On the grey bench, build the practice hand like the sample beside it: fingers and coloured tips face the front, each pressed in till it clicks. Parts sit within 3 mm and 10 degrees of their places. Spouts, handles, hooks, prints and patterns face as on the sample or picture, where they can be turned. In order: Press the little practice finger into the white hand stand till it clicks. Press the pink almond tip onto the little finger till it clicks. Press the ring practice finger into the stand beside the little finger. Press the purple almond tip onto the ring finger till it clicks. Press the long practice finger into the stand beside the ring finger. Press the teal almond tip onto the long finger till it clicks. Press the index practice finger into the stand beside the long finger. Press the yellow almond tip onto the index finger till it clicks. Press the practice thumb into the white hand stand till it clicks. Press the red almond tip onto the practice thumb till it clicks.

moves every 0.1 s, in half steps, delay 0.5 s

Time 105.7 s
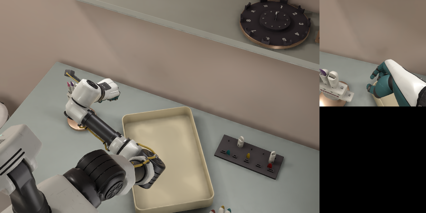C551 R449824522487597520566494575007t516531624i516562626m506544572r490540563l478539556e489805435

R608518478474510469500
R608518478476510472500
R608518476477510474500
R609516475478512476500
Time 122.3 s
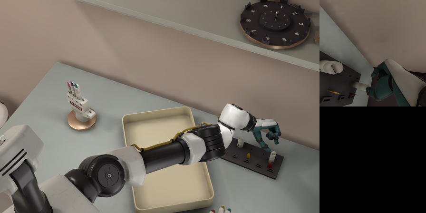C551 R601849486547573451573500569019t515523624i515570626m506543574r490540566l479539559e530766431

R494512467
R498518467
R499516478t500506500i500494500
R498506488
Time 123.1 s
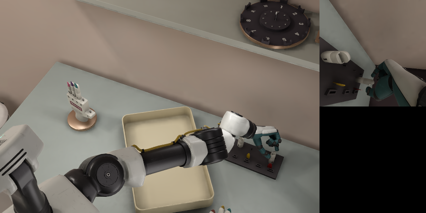C551 R601853480547573451573500568018t515523624i515570626m506543574r490540566l479539559e532766429

Rt501504499i501494498m500500499
Rt501509497i502490496m500500497r500500497l500501498
Rt501513497i502488496l501500497
Ri501490497m500500497r500500497l501501497
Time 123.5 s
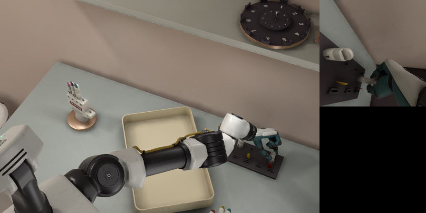C551 R601854480547573450573500568008t515530625i515562626m506543574r490540566l479539559e531768427

Rt501511497i501492497m500500497r500500497l501501498
Rt501506498i501494498m500500497r500500497l500500498
R492490498t501505499i501495499m500500497r500500497l500500498
R490488499m500500497r500501498l500501498
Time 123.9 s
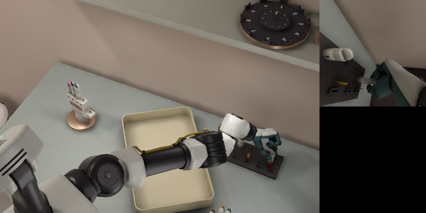C551 R601854480547573450573500568007t515529624i516560625m506544572r490540564l479539558e531768427

hold
hold
hold
R495478507495498496500
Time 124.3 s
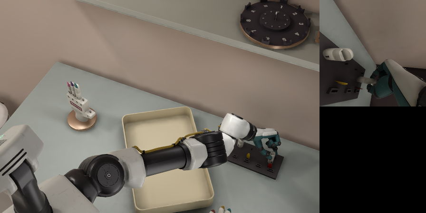C551 R601854480547573450573500568007t515530624i516561625m506544569r490540561l479540555e531768427

R489462522491496491500
R464448538484492483500
R436446546476490477500
R414446551473490471500
R403450548473490471500t501507498i501493498
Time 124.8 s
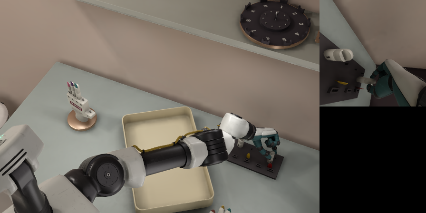C551 R601853480547573450573500568008t515530624i516561626m507544566r490541559l479541553e532766428

R396456543475488470500t501508498i501492497r500501499
R392458540476488472500t501509498i501491497m500501498l500500499
R387464536480488475500t501510497i501490497r499501498l500501498
R387466534480488476500t501511497i501489497m500501498
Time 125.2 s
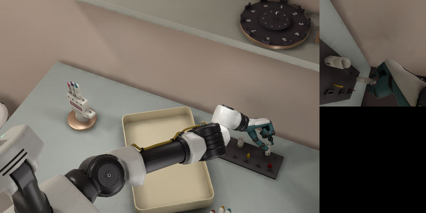C551 R595846487556562446569500572008t515530624i516561626m507544566r490541559l479541553e530765432

R387472531483488477500t501512497m500500498r500501498
R386474529485488481500t501511497
R383476527487490484500i502489496m500500499r500501499
R384478524491490487500
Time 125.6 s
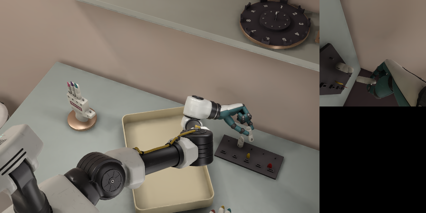C551 R577837497571540442564499577007t515530624i516561625m507544566r490542558l479541553e523776434

R383482520495490491500
R384482517497490495500
R383484515499490498500
R384486513501490502500t501510497i501490497
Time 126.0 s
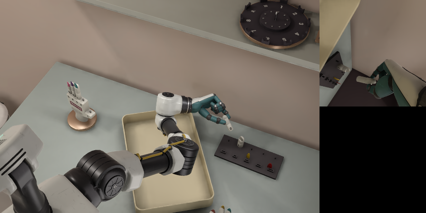C551 R555830504580522445557500582007t515531624i515561626m507545563r490543556l478542551e511790436

R382488509504490507500t501511497i501489497
R381490507506490511500t501508498i501493498
R384492504507492512500t501505499i501495499m500500501r500500501
R385496501507492517500m500500502r500499502l500499501
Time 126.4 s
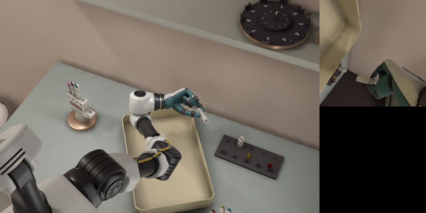C551 R532827509585515450551500586007t515531624i516560625m507545563r490543556l478542551e498799437

R385500498509492520500m500499503l500499502
R386502495510492522500t500505499r500499502
R387506493511492524500
R386512491512492526500
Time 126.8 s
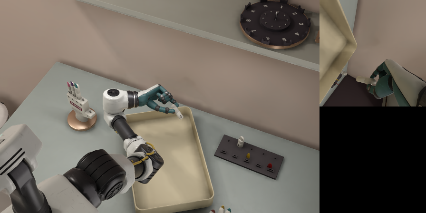C551 R508825512588519457544500590007t515530624i515561626m507545563r490543556l478542551e484805438

R389518487512494527500
R389524483511494528500
R396532479511494528500
R401542476512494530500
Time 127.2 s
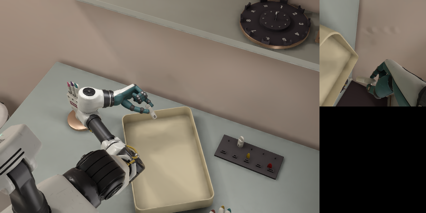C551 R485826512587533463539500592008t516530624i516561626m507544566r490542558l478541553e469808437

R408554472511496528500
R417564472510496527500
R436572469507496521500
R454572470504498516500
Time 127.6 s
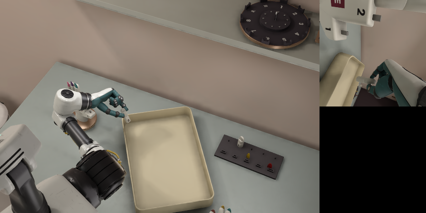C551 R462830510581551471535499594008t515530624i516561626m507544566r490542559l478541553e455810434

R473560476
R484542483502500504500t500504499i500496499m500500501l501500501
R494522489t500501500i500499500l501500500
Rt500499500i500501500m500500499l500500499
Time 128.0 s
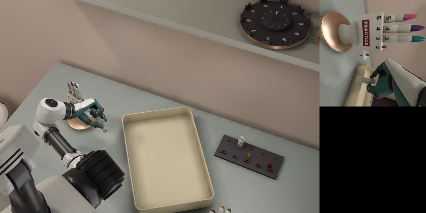C551 R442842506570568478531499595008t515530624i516561626m507544566r490542559l478541553e445812428

Rt500497500i500503500m500500499l499500500
Rt500495500i500504500
hold
Rt500499500i500504500m500500502r500500502l501500502
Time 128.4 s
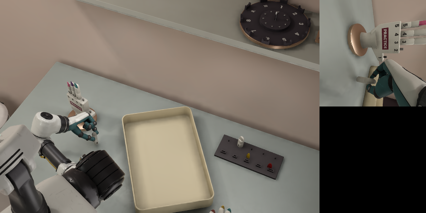C551 R435855502565573480531499595008t515530624i516561626m507544566r490542559l478541553e442814423

Rt500501500i499502499r500500503l501500503
Rt500502500m499500507r500501503l501499504
Rr500500502
R499496498501498502500t500497500i500503500m500500505r500500502l501499503
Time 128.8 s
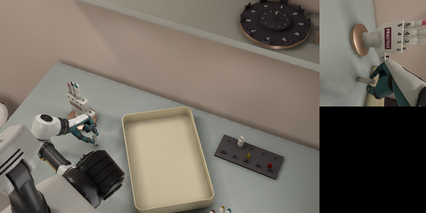C551 R435856501565573480530499595012t515527625i516564626m507544566r490542559l478541553e442814422

R501496497502494508500
R503496496504488516500r500500502
R506494494506482524500m500500501r500499501
R507494492506476533500r500499501
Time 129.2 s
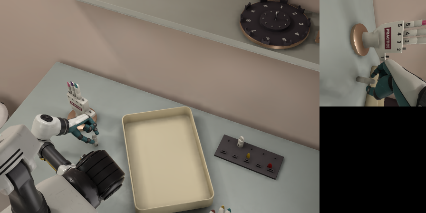C551 R435856501565573480530499595015t515526625i515567625m507544569r490542562l478540556e442814422

R510494493506472540500
R510496493506470545500r500499501
R511494494503470544500
R509494495500470546500
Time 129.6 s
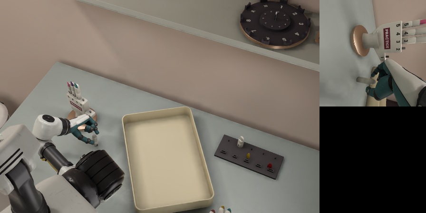C551 R435856501562577483527499596019t515523625i515570625m507543574r490542564l479539559e444816420

R508494498498470547500
R506496499497470545500
R506496499494468544500
R506496499490468544500
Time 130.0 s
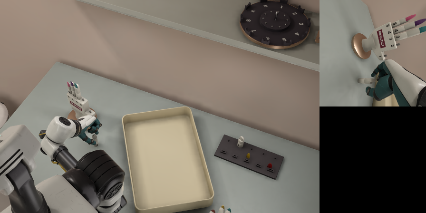C551 R436856501542591497509500600019t515523625i515570625m507543574r490541565l479539559e460820413

R507498501488470545500
R506500503485470544500
R506500503483472541500
R505498504483474536500
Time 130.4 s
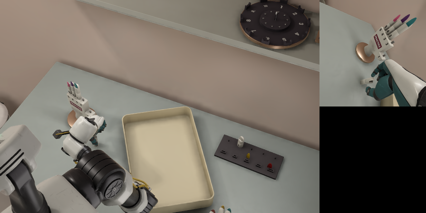C551 R437856501512599502487500599019t515523625i515571625m507543574r490540566l479539559e485817413

R506498506485478531500
R504498507486482525500
R505500504489484522500
R502500504488486520500
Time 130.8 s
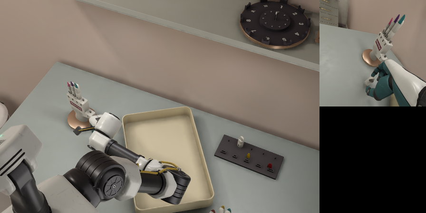C551 R437856500482598493465500594019t515523625i515570625m507543574r490540566l479539559e509802421

R502500504485484519500
R499500503485482522500
R499498503485482522500
R498498501485484519500
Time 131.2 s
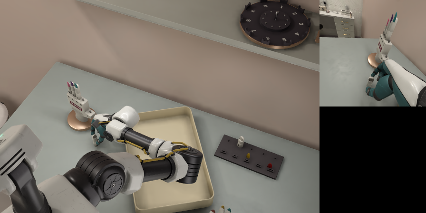C551 R437856501464591478450501587019t515523625i515571625m507543574r490540566l479539559e516789430

R497496499489488513500
hold
hold
R498496496500500500500
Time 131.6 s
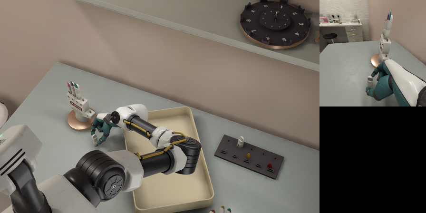C551 R438857501454582466441501581019t515523625i515571625m507543574r490540566l479539559e514786436

hold
hold
R496496500500508500500
R493496499500516500500t500504500i500497500
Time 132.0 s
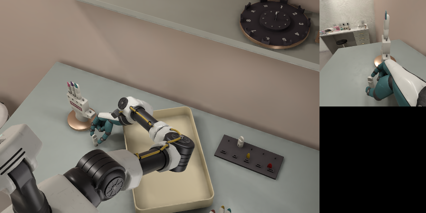C551 R438856501450575456434500575019t515523625i515571625m507543574r490540566l479539559e510788439

R494498497500514500500t500506500i500495500
R496500497500508500500i500495500
Rt500505500i500495500
Rt500504500i500495500
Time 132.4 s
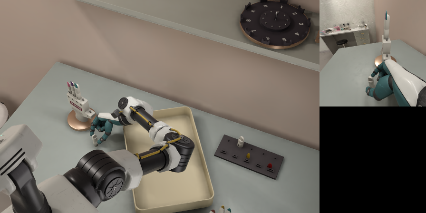C551 R438856501450574456435500576019t515523625i515571625m507543574r490540566l479539559e510788439

Rt500504500i501495500
Rt500505500i501495500
R498496496t500505500i501495500
Rt500503499i500496499
